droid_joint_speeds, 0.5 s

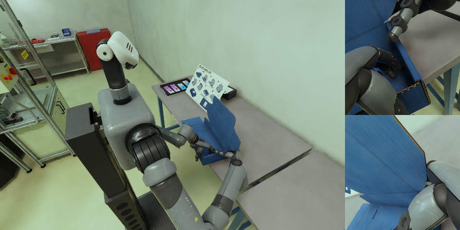R joints 6 51 -27 103 117 -30 12, 513 -117 978, -12 96 -25, 99 8 -13, 96, tips 17 -10 123, 29 101 125, 6 103 124, -18 103 121. L joints 7 18 -60 111 -7 -67 64, 408 -84 916, -9 -28 -96, -98 17 4, 84, tips 17 5 123, 28 -95 125, 6 -96 125, -17 -96 121. Torso joints 792. Base. Camera 22 -527 1737, 30 70 -64, 90 -43 -5

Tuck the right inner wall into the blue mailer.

[0.01, 0.00, 0.02, -0.02, 0.00, -0.02, -0.01, 0.00, 0.000, 0.000, 0.000, 0.000, 0.000, 0.000, 0.000, 0.000, 0.000, 0.000, 0.000, 0.000, -0.01, -0.01, 0.00, 0.01, -0.02, -0.02, 0.02, 0.14, 0.000, 0.000, 0.000, 0.000, 0.000, 0.000, 0.000, 0.000, 0.000, 0.000, 0.000, 0.000, 0.000, 0.000, 0.000, 0.000]
